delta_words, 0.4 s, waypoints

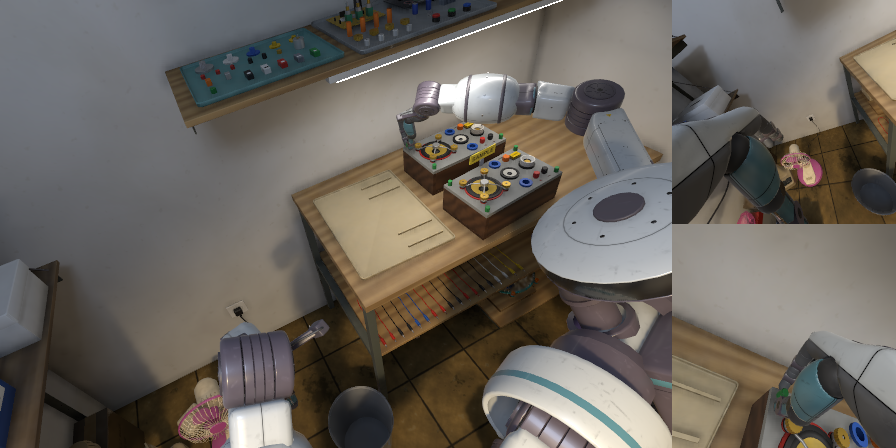R 147 813 1233, 0 100 0, -27 0 96, 3, tips 21 41 153, 24 73 155, 9 56 79. L -232 652 308, 0 100 0, 69 0 -72, 119, tips 21 14 152, 30 -130 154, 6 -130 154. Base. Camera 944, -11 69 72, 99 16 0

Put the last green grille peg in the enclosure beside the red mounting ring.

R right 0 tipaway 0 open 10t500493500i499508500m500498507 L right 0 B500500500
